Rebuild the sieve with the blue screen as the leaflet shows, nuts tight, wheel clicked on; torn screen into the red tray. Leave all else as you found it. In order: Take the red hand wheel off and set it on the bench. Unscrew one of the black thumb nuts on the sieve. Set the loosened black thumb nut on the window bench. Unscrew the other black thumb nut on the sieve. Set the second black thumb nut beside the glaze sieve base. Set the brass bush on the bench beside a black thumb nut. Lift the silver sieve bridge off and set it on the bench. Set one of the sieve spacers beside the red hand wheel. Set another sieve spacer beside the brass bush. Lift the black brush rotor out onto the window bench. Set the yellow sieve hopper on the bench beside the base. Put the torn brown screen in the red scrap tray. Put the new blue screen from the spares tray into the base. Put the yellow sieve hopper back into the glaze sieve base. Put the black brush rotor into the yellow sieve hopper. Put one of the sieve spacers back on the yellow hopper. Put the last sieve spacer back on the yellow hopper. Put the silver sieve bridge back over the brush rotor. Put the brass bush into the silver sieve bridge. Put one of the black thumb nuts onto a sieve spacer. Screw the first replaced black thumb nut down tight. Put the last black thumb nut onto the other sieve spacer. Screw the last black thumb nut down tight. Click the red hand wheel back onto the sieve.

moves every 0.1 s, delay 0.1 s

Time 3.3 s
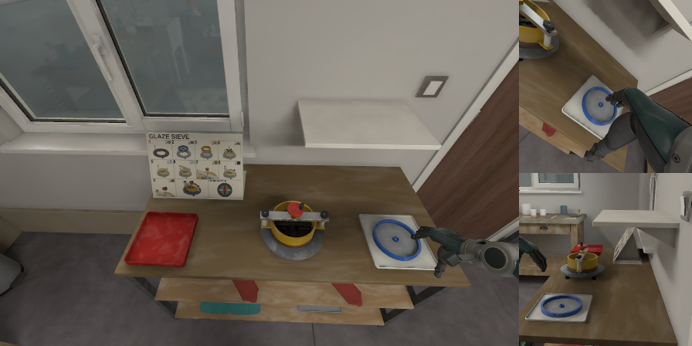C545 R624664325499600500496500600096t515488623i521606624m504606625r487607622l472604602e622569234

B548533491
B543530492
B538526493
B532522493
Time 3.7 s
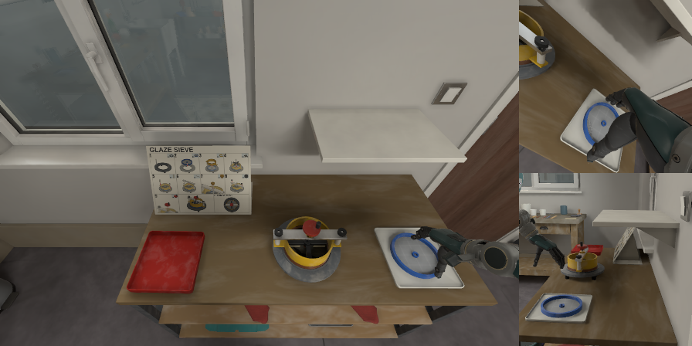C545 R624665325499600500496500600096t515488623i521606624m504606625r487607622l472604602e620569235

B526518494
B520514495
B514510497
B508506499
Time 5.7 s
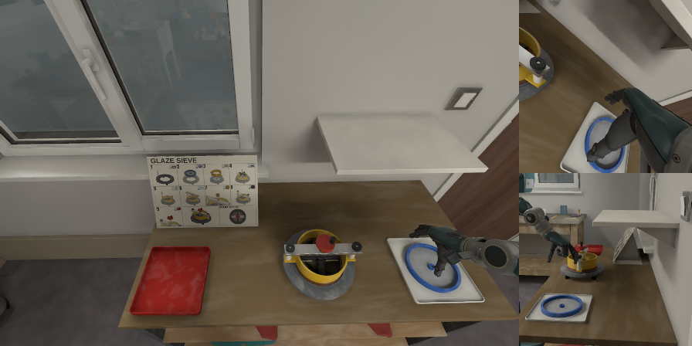C545 R621661326499600500494500600096t515488623i524605624m506606625r490540567l479538560e621569232

R455477504500496500500e498509494
R448482507500495500500e500501504
R447484507500495500500e502492512
R448485507500495500500
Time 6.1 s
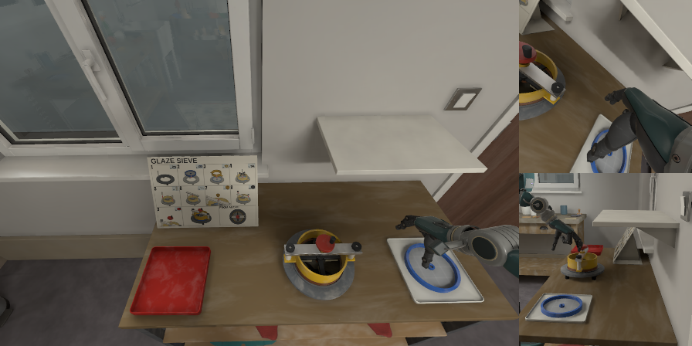C545 R603651328499600500487500599096t515488623i524605624m506606625r490540566l479538560e621572230

R448484506500496500500
R449483507500496500500
R449484506500496500500e499438553
R450484507500495500500e492439556
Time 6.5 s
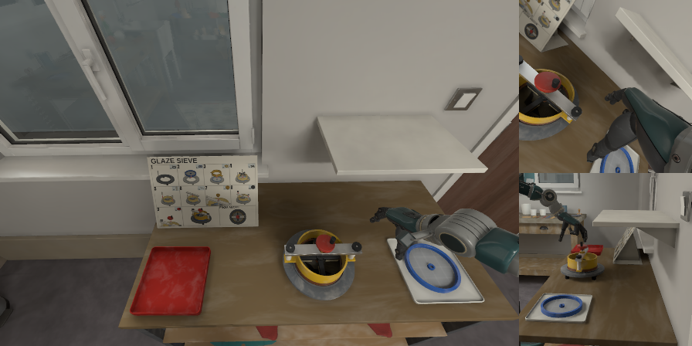C545 R583644331500600500481500598096t515488623i524605624m506606625r490540566l479539560e622556244

R444487506500495501500
R446485507500495501500
R448486505500495500500
R450491506501495500500e479479544
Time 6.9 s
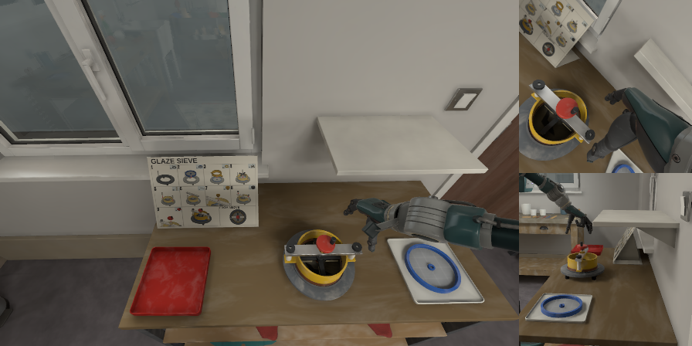C545 R565640334500600500475500597096t515488623i524605624m506606625r490540566l479539560e618546259

R453498506501495500500e473479547
R468507504500496500500e476486538
R484512501500497500500e487496521
R497510499e496502508
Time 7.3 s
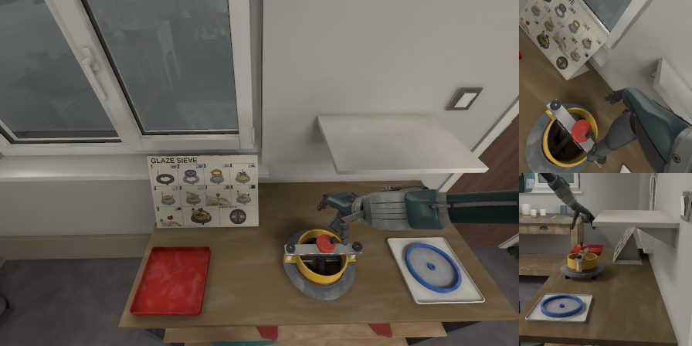C545 R548638336501600500469500595096t515488623i524605624m506606625r490540566l479539560e609537276

R500505498
hold
hold
hold
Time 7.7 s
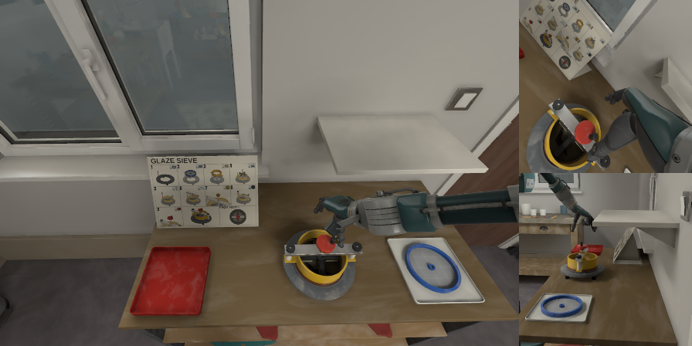C545 R547641336500600500468500595096t515488623i524605624m506606625r490540566l479538560e607538279

hold
hold
R498499498
hold
hold
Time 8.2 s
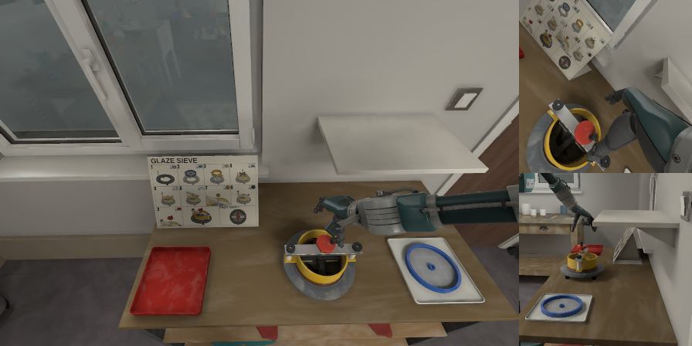C545 R547641336500600500468500595096t515488623i524605624m506606625r490540566l479538560e607538279

hold
R500507497t500505501i500492501m500495500e500501502
R501514496e498505505
R502518495t500504501i500493501m500495500e497507507
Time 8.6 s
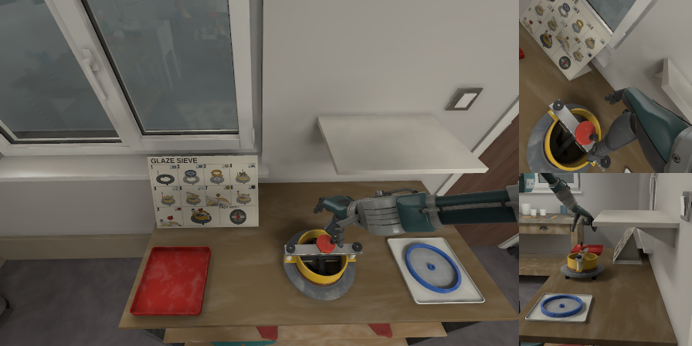C545 R547642336500600500468500595096t515489623i524603625m506605625r490540566l479538560e607539279

R502518496t500507500i500495500m500495500e496506508
R502518495i500495500m500495500e493503511
R501520496t500505500m500495500e485497519
R500518498t500505500i500496500m500495500e475490527
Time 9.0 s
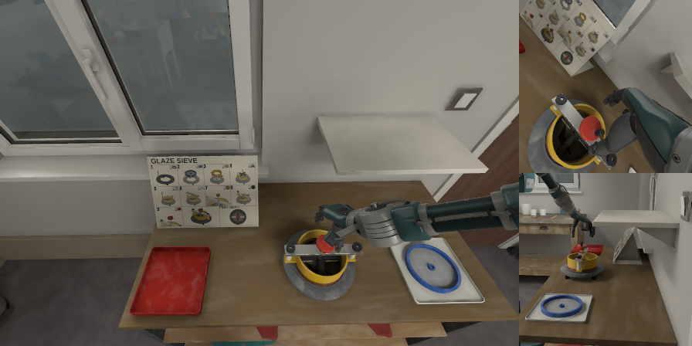C545 R548650334500600500468500595082t515498624i524593626m506597625r490540566l479538560e603540285

R499517499t500506500i500496500m500495500e463485535
R499516499t500506500i500496500m500495500e447481543
R499512499t500506500i500496500m500495500e444482540
Rt500506500i500495500m500495500e461490525
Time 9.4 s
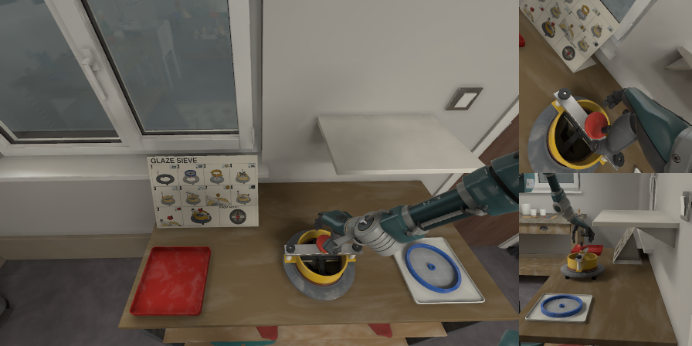C545 R549658334500600500467500595071t515504624i524589625m506591625r490540566l479538560e584533301

Rt500505500m500495500
Rt500505500i500495500m500495500
Rt500505500i500495500m500495500
Rt500505500i500495500m500495500
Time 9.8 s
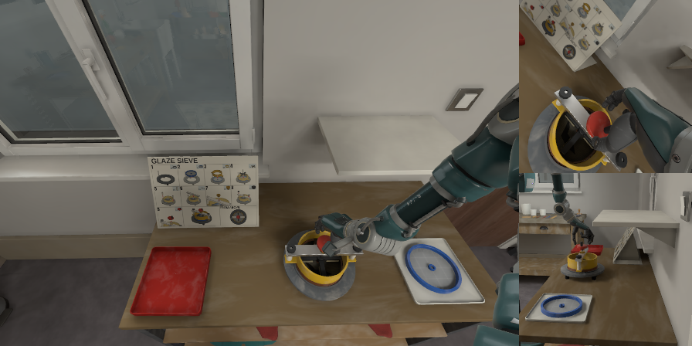C545 R549659334500600500468500595059t515510624i524583626m506585625r490540566l479538560e581532303

Rt500504500i500495500m500495500
Rt500504500i500495500m500495500
Rt500504500i500495500m500495500
Rt500504500i500495500m500495500
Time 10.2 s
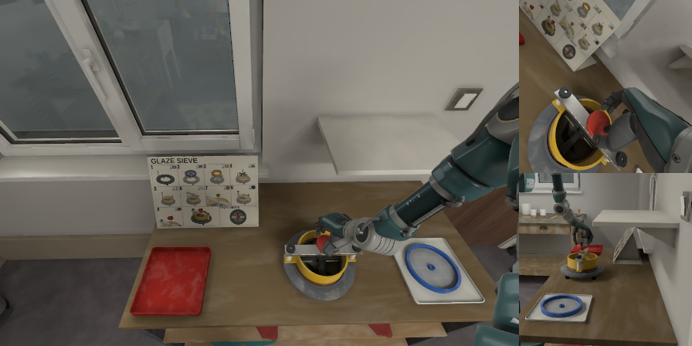C545 R549659334500600500468500595047t515516624i524577626m506579625r490540566l479538560e581532303

Rt500504500i500495500m500495500
Rt500504500i500494500m500495500
Rt500504500i500494500m501495500
Rt500504500i500494500m501495500
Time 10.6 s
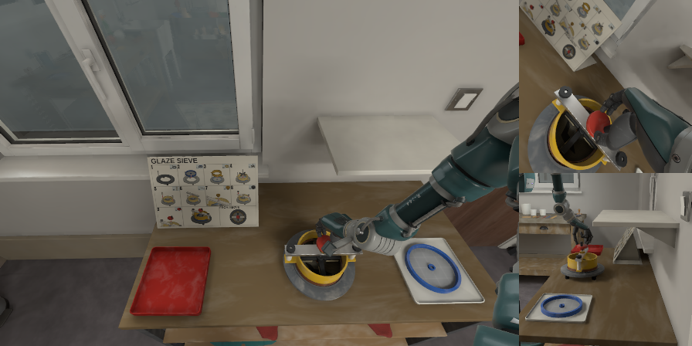C545 R549659334500600500468500595038t515520624i524571626m506574625r490540566l479538560e581532303

Rt500504500i500494500m500495500
Rt500504500i500494500m500495500
Rt500504500i500494500m500495500
Rt500504500i500494500m500495500
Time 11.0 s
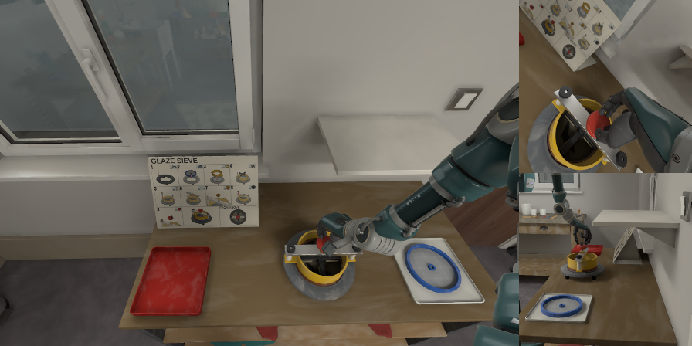C545 R549659334500600500468500595026t515524624i524563626m506567625r490540566l479539560e581532303

Rt500504500i500494500m500495500
Rt500504500i500494500m500495500
Rt500505500i500494500m500495500
Rt500505500i500494500m500495500
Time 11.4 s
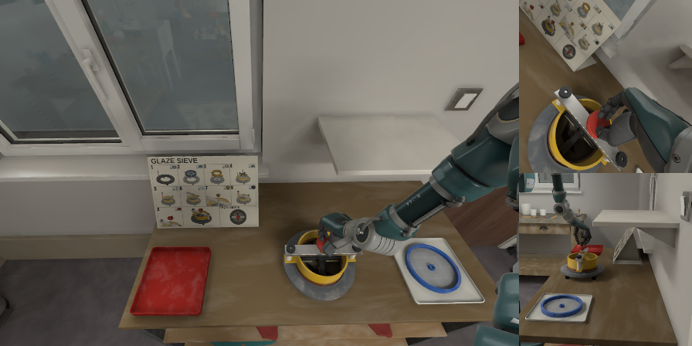C545 R549659334500600500468500595014t515529624i524555626m506560625r490540566l479538560e581532303

Rt500505500m500495500
Rt499505500m500495500
Rt499505500m500494500
Rt500499500i500511501m500505500
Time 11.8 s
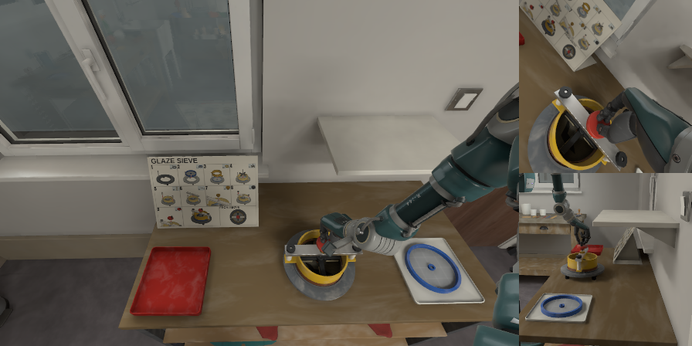C545 R549659334500600500468500595003t515535624i524551626m506555626r490540566l479538560e581532303

Rt500492500i501516501m500512500
Rt500486500i500519500m500518500
Rt500483500i500519498m500518500
Rt500482500i499519498m500518500
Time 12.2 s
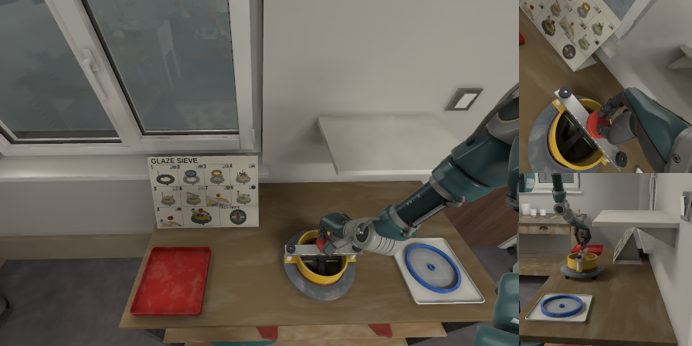C545 R549659334500600500468500595019t515530625i524563627m507564626r490540566l479538560e581532303

Rt500481500i500518499m500518500
Rt500481500i500518500m500518500
Rt500481500i500518500m500518500
Rt500482499i500514500m500518500
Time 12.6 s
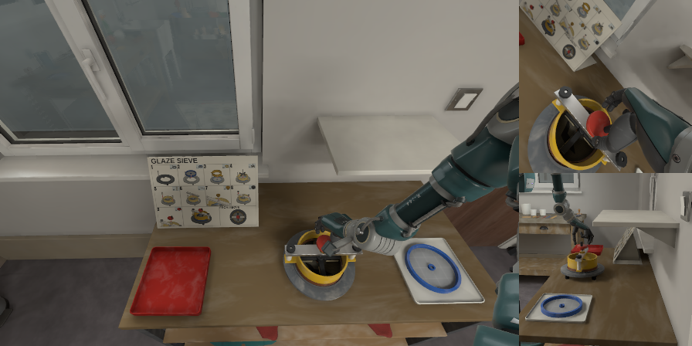C545 R549659334500600500468500595065t515507625i524587626m507587626r490540566l479538560e581532303

Rt500487498i500511499m500513499
Ri500507498
hold
hold
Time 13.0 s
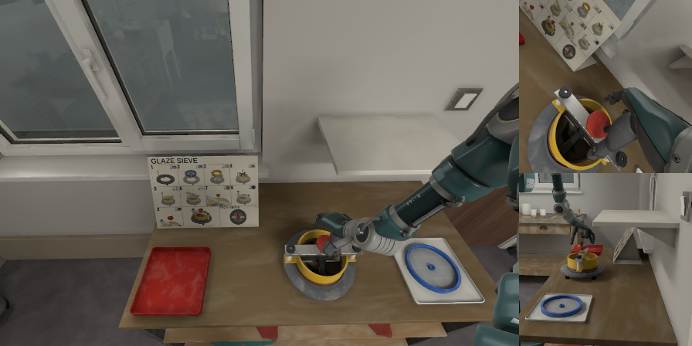C545 R549659334500600500468500595096t515489623i524604625m507605625r490540566l479538560e581532303

hold
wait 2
R499497499
R499490499e507494493
R500482499e513488487
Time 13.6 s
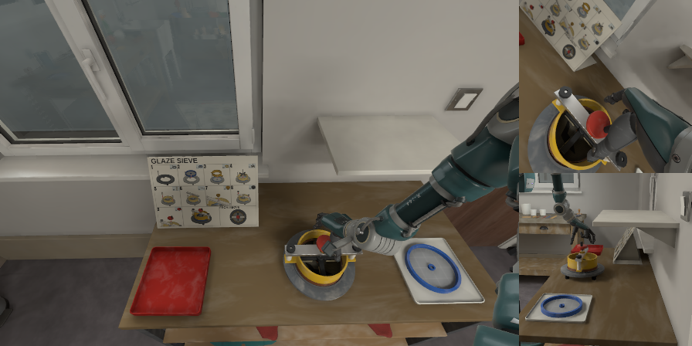C545 R549658334500600500468500595096t515488623i524601626m507606625r490540566l479538560e581532303

R499478499e515486484
R499477499e513485484
R499478499e512486484
R499478499e511486484
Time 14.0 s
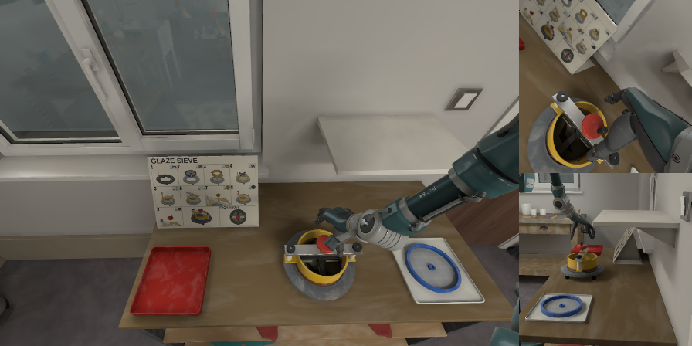C545 R549649334500600500468500595096t515488623i524601626m507606625r490540566l479538560e586525296

R499478499e511487484
R499479499e509487485
R499482499e507489487
R499487499
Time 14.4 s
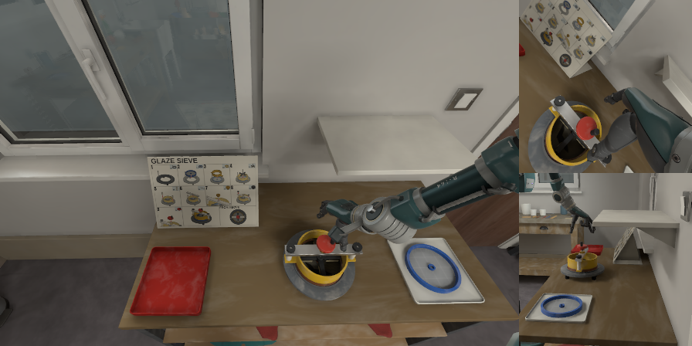C545 R549641334500600500468500595096t515488623i524601626m507606625r490540566l479538560e589519290

R499493499
hold
hold
hold
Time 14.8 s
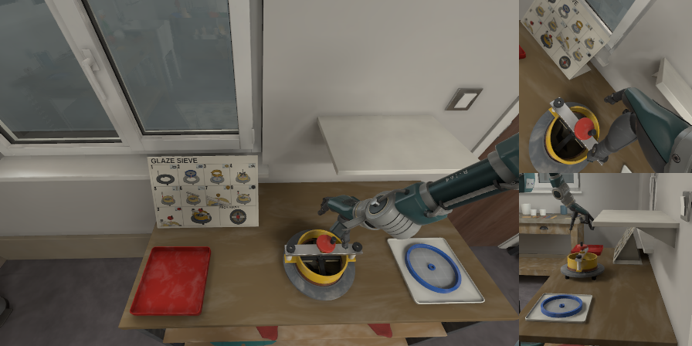C545 R549639334500600500468500595096t515488623i524601626m507606625r490540566l479538560e589518289

R499499499
R501498500501501500500
R506496501501502500500
R512494502502503500500e514502487
R518491503503504499500e520503481
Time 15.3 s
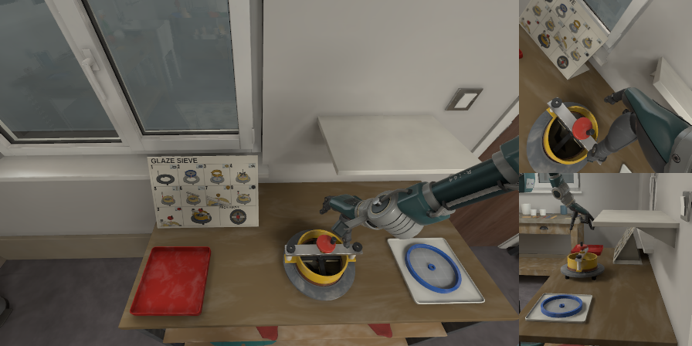C545 R551638335500600501469499595096t515488623i524601626m507606625r490540566l479538560e590518288

R524490502504505499500e524504476
R528489502505506499500e526505472
R530490501505507499500e528509468
R530491499504507499500e530513464
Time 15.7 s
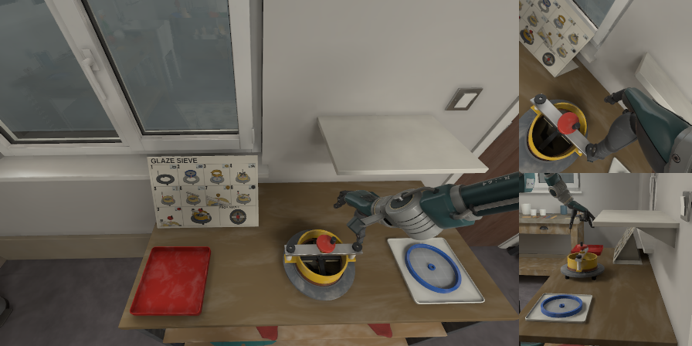C545 R561634336501600506476494597096t515488623i524601626m507606625r490540566l479538560e599518279

R529493496504507500500e531518461
R526495494504507502500e531524458
R521499492504507503500e530532457
R514503492503506504500e528539457
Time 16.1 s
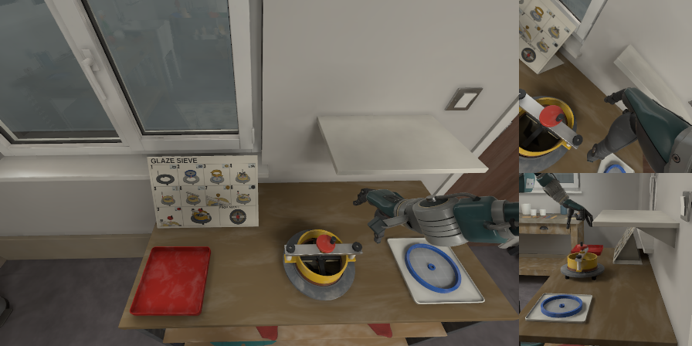C545 R573632335500599513487488598096t515488623i524601626m507606625r490540566l479538560e613528259

R506507493502504505500e523545462
R499509495502503505500e518551466
R493511498502502504500e514555470
R488511501502501503500e508559476
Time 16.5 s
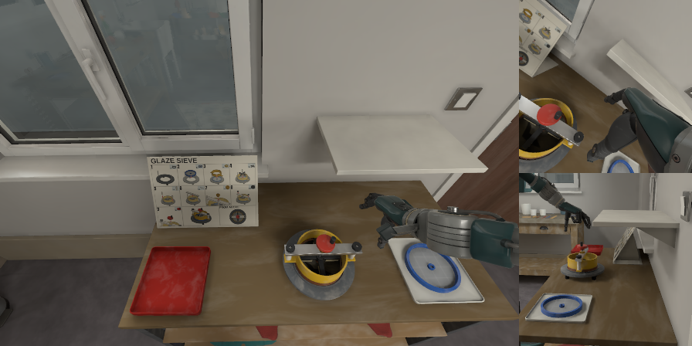C545 R574634334494599515493484599096t515488623i524601626m507606625r490540566l479538560e620542248

R485512503501500500500e503561481
R483512504500499498500
R480511504498497497500
R478510502496496496500e490551499
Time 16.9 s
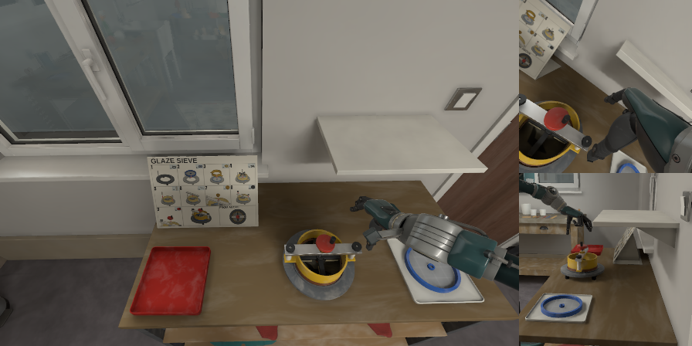C545 R568639335494599516492484598096t515488623i524601626m507606625r490540566l479538560e621567241

R476508501494494496500e487549503
R474507499494492496500e485544506
R474504499494491497500e484537509
R473502498495491498500e484532510
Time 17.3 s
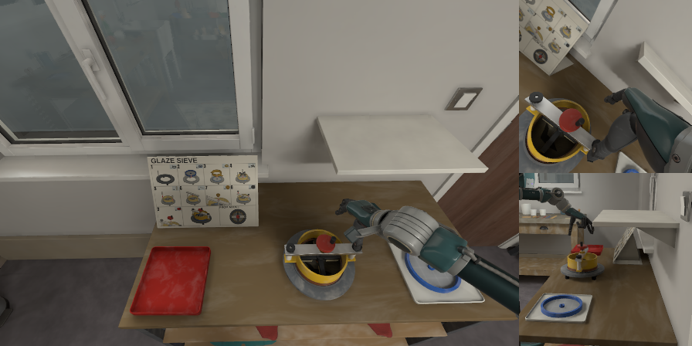C545 R559643335498600508483492598096t515488623i524601626m507606625r490540566l479538560e616587242

R475500498495491498500e486526510
R479500497496491499500e488520508
R484499498497493499500e491514506
R489499498498496500500e494509504
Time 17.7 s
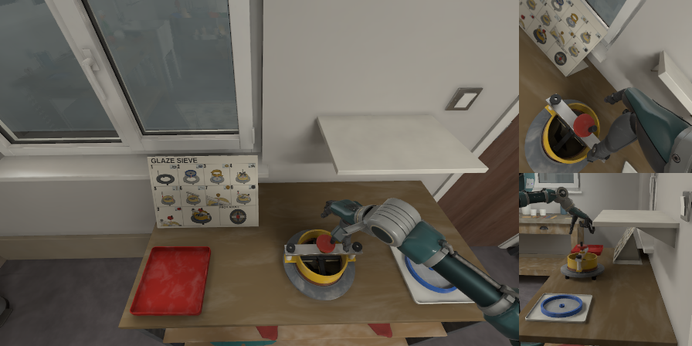C545 R550643334500600500470499595096t515488623i524601626m507606625r490540566l479538560e609600247

R493499499499498500500
R497500499500499500500
hold
hold
hold
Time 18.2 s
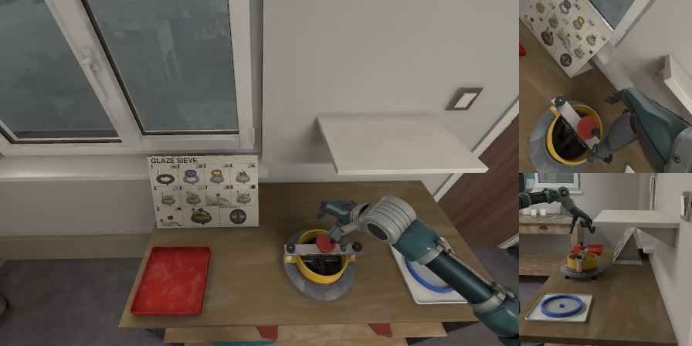C545 R549643334500600500468500595096t515488623i524601626m507606625r490540566l479538560e608602247

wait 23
R498505499t500507502i500500499m500496501
R498511499t500510502i500498500m500494501
R499515499m500494500
R500515500t500505500i500501499m500496500
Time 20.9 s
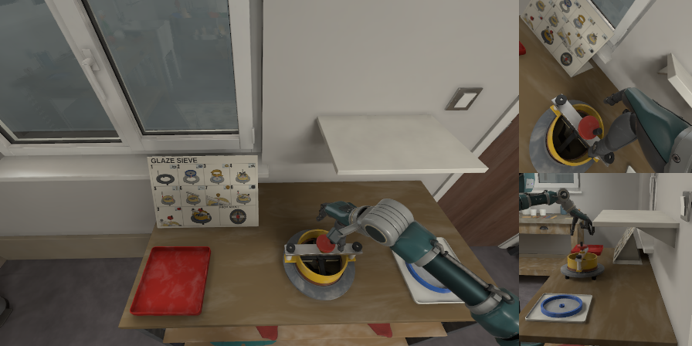C545 R548646334500600500468500595089t515495625i523597627m507602626r490540566l479538560e608602247

R499517500t500502499i501503498m500496499
R499519500t500502499i501504498m500495500
R499521499t500504500i501509498m500495500
R499522499t500506500m500495500
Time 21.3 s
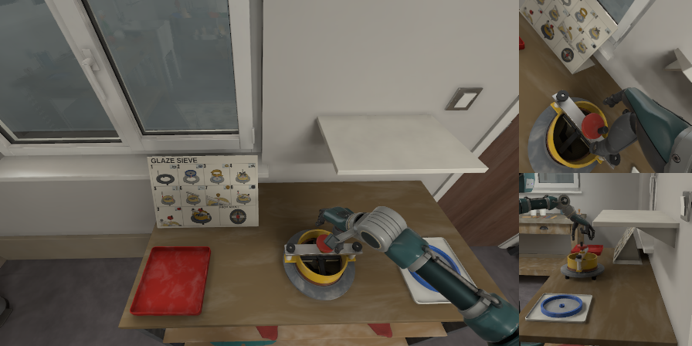C545 R549653335500600500468500595081t515499624i524595627m507596625r490540566l479538560e606605246

R499521499t500506500m500495500
R499517499t500505500i500504499m500495500
R498511499t500505500m500495500
R499505499t500505500m500495500
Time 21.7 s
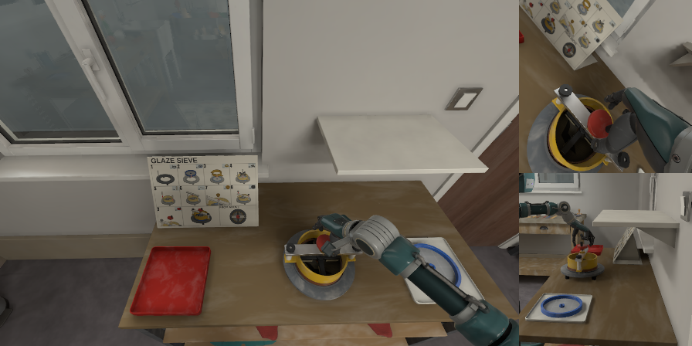C545 R548662335500600500468500595075t515507624i524603625m506589625r490540566l479538560e604609244

R499502499t500505500m500495500
Rt500504500m500495500
R499501499t500504500m500495500
R499501499t500504500m500495500
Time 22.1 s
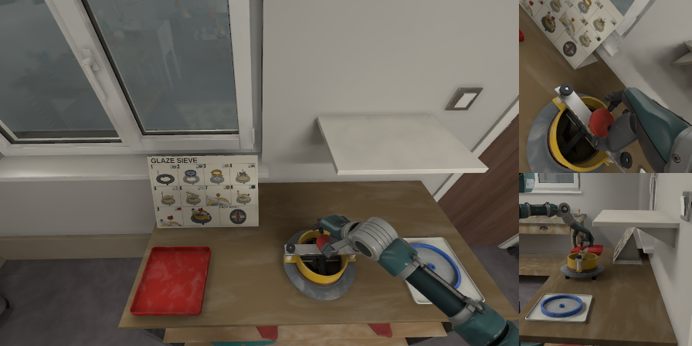C545 R549662335500600500468500595067t515511624i524604625m506583625r490540566l479538560e604609244

R499501499t500499500m500495500
Rt500498500m500495500
Rt500510499i499495501m500496499r500501499l500501499
R499500499t502534493i499482504m499485496r500500497l500500498
Rt505554480i498471503m499476491l501500497
